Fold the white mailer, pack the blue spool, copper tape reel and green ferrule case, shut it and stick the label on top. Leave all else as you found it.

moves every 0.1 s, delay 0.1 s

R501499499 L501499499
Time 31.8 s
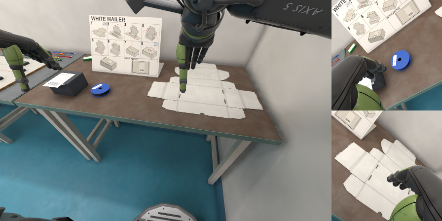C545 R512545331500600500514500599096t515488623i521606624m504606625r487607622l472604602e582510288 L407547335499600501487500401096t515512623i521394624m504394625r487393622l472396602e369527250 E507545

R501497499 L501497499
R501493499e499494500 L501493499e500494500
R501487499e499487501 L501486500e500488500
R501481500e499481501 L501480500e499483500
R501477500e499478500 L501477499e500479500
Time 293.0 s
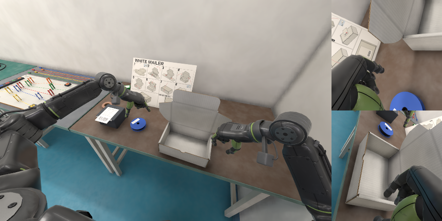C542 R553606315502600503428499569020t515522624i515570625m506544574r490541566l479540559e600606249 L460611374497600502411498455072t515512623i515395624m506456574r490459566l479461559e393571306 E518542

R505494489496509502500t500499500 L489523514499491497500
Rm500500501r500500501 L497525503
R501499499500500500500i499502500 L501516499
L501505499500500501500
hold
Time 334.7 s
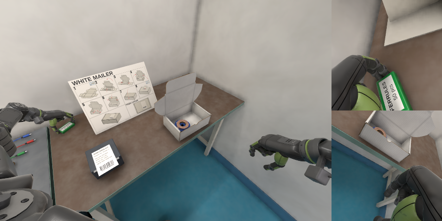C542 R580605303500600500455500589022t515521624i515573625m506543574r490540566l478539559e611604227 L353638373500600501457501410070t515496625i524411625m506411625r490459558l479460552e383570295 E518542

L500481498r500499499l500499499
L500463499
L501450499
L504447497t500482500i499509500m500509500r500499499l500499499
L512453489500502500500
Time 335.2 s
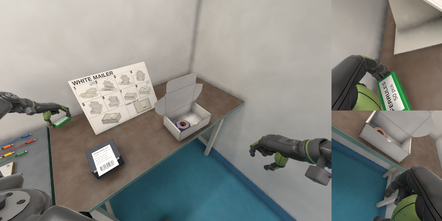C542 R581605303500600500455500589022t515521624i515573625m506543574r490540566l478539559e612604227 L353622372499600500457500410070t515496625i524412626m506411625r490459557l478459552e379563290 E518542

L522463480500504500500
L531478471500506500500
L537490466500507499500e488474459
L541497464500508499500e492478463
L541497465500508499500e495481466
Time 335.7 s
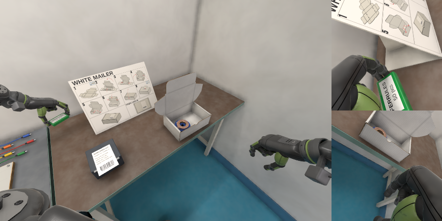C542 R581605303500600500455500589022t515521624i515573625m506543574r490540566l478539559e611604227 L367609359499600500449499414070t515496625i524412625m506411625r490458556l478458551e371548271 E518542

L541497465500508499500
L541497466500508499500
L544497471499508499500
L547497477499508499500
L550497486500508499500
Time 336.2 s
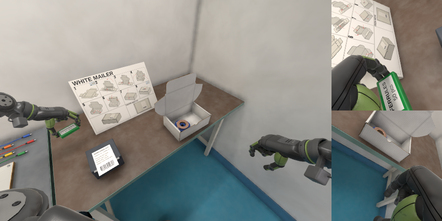C542 R581605303500600500455500589022t515521624i515573625m506543574r490540566l478539559e611604228 L390609343499600500437499422070t515496625i524412625m506411625r490458556l478458551e369538256 E518542

L551497493500507500500
L552497497500507500500
L553497498500508499500
L553497498500508499500
L552497497500507500500
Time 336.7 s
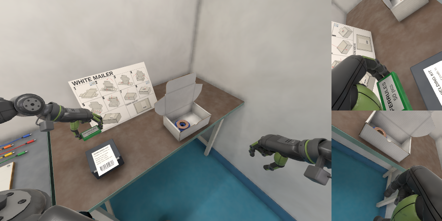C542 R580605303500600500455500589022t515521624i515573625m506543574r490540566l478539559e611604227 L418608340499600500427500432070t515496625i524412625m506411625r490458556l478458551e370537259 E518542

L552497497500507500500
L552496497500507499500
L552496497500507499500
L552497498500507499500
L552497498500508499500
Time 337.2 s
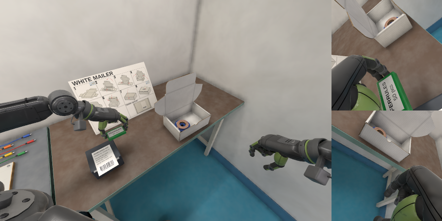C542 R580605303500600500455500589022t515521624i515573625m506543574r490540566l478539559e611604227 L446607339499600500418499442070t515496625i524412625m506411625r490458556l478458551e371547273 E518542

L551496498501508500500
L548496497501507500500
L544497497500506500500
L535497498500505500500
L525498498
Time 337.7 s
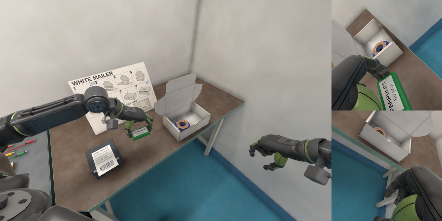C542 R580605303500600500455500589022t515521624i515573625m506543574r490540566l478539559e611604227 L472606338499600500411499454070t515496625i524412625m506411625r490458556l478458551e381566294 E518542

L513498498501501499500
L504498498501501499500
hold
hold
hold
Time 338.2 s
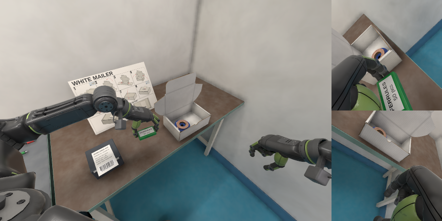C542 R580605303500600500455500589022t515521624i515573625m506543574r490540566l478539559e611604227 L476606338500600500410500456070t515496625i524412625m506411625r490458556l478458551e386570299 E518542

B501496505
B503489513
B505481522
L504499499500500501500 B506474530
B508466538
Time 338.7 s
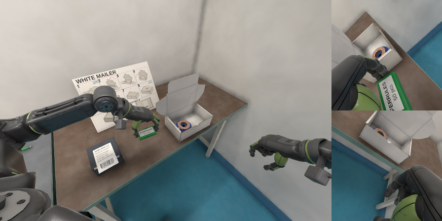C542 R581605303500600500455500589022t515521624i515573625m506543574r490540566l478539559e612604227 L477606338500600500410500456070t515496625i524412625m506411625r490458556l478458551e388570299 E518542

B510459546
B512454553
L500499499 B514449560
B516445564
B517442568
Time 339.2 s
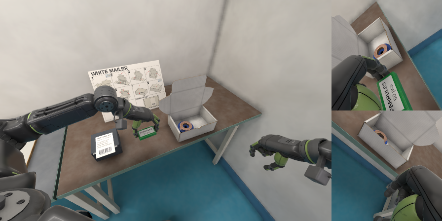C542 R581605303500600500455500589022t515521624i515573625m506543574r490540566l478539559e611604228 L477606338500600500410500456070t515496625i524412625m506411625r490458556l478458551e387570299 E518542

B518439572
B518437574
B519436575
B519436576
B519436575
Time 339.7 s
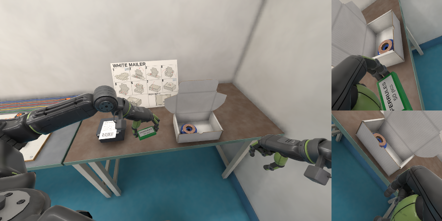C542 R580605303500600500455500589022t515521624i515573625m506543574r490540566l478539559e607604225 L476606338500600500410500456070t515496625i524412625m506411625r490458556l478458551e385570303 E518542

B518438572
B517441568
B516445565
B514449560
B512454554
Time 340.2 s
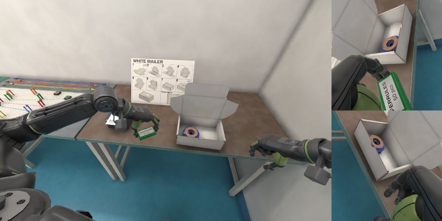C542 R580606303500600500455500589022t515521624i515573625m506543574r490540566l478539559e610604228 L476606338499600500410499456070t515496625i524412625m506411625r490458556l478458551e385570299 E518542

B510460547
B509467539
B507473531
B505480522
B503488513
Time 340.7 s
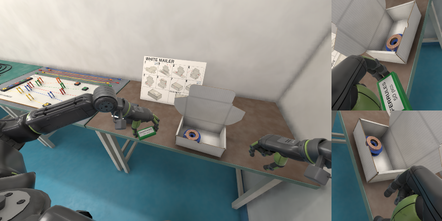C542 R580606303500600500455500589022t515521624i515573625m506543574r490540566l478539559e609604227 L476606338499600500410499456070t515496625i524412625m506411625r490458556l478458551e385570300 E518542

hold
hold
L500499500 B500500500
L517500501500498500500
L536501503500496500500
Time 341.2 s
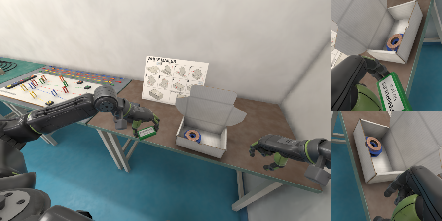C542 R580605303500600500455500589022t515521624i515573625m506543574r490540566l478539559e612604227 L478606338500600500411500455070t515496625i524412625m506411625r490458556l478458551e387570299 E518542

L551502505500495500500
L558502506500494500500
L560502506500493500500
L560502506501493500500
L560502505501493499500
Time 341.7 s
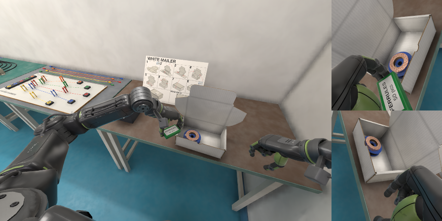C542 R580606303500600500455500589022t515521624i515573625m506543574r490540566l478539559e611604227 L509608342499600500417499445070t515496625i524412625m506411625r490458556l478458551e417582318 E518542

L560502505500493499500
L560503506500493499500
L559503507501493500500
L555503506501494500500e555495504
L548502505500494499500
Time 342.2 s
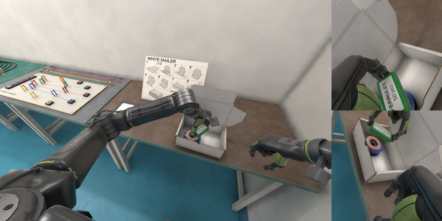C542 R580606303500600500455500589022t515521624i515573625m506543574r490540566l478539559e610604227 L541610345499600500424499435070t515496625i524412625m506411625r490458556l478458551e450584324 E518542

L536501504500495499500
L525501503501497499500
L512500502
hold
hold
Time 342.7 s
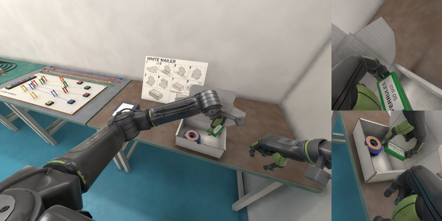C542 R580606303500600500455500589022t515521624i515573625m506543574r490540566l478539559e610604227 L554611347500600500428500431070t515496625i524412625m506411625r490458556l478458551e462582323 E518542

hold
hold
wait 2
L498498500
hold
hold
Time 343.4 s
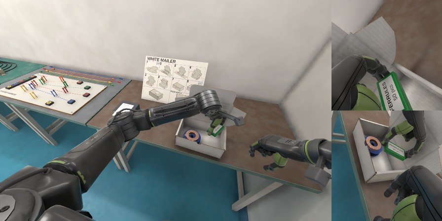C542 R580606303500600500455500589022t515521624i515573625m506543574r490540566l478539559e610604227 L554611347500600500428500431070t515496625i524412625m506411625r490458556l478458551e462582323 E518542

hold
L500513498
L500528498499499500500
L500535498
L500534499500500500500
L499533499
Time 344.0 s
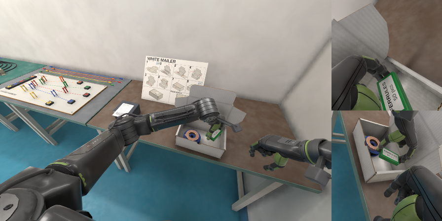C542 R580606303500600500455500589022t515521624i515573625m506543574r490540566l478539559e610604227 L554621347500600499428499430070t515496625i524412625m506411625r490458556l478458551e461587320 E518542

L499530499
L499524499
L499517499e499505497
L498512499
L498509500
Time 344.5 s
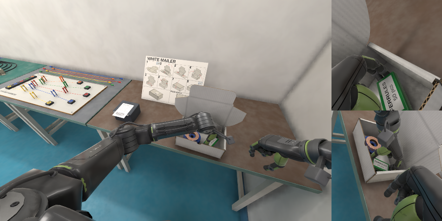C542 R580606303500600500455500589022t515521624i515573625m506543574r490540566l478539559e610604227 L554636346500600499428499431070t515496625i524412625m506411625r490458556l478458551e461594317 E518542

L499505499t502482499r500499500
L498503499
hold
hold
L498501499
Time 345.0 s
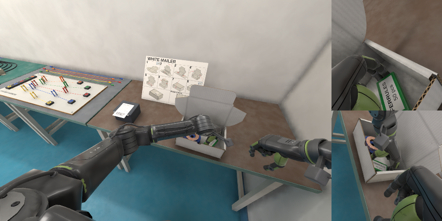C542 R580606303500600500455500589022t515521624i515573625m506543574r490540566l478539559e610604227 L554638347500600500428501431070t516497624i524412626m506412625r490457556l478458551e461595317 E518542

L498499499t500486500i499506500m500506500
Lt500495500i500502500m500502500
Lt500501500i500499500m500499500
Lt500503500i500497500m500497500
Lt500505500i500495500m500495500
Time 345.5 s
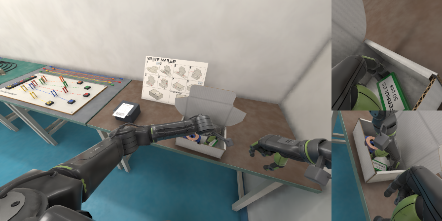C542 R580606303500600500455500589022t515521624i515573625m506543574r490540566l478539559e610604227 L554638347500600500428500431074t516500624i523410625m506411625r490457556l478458551e461594317 E518542

Lt500509500i500490500m500487500r500501502l500502504
Lt500507500m500486500r500502506l500501503
Lt500503500m500487500r500501504l501502506
L499497500m500492500r500501503l501500503
L499481500r500500502l500500503
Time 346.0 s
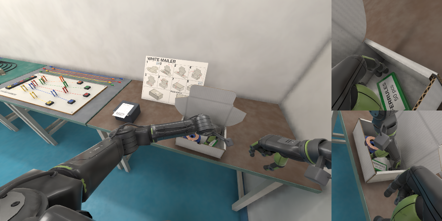C542 R580606303500600500455500589022t515521624i515573625m506543574r490540566l478539559e610604227 L554638347500600500428500431094t516507624i523400625m506397625r490459561l478460556e461594317 E518542

L499463500t499499500m500501500l500500502
L498450500m500505500r500500502
L494446500500499499500t499494500i500506500m500506500r500501504l501501502
L477456503498496495500t500488500i500512500m500513500e478485511
R498497501500501500500t500502500 L458471507496493491500t500488500i500511500m500513500
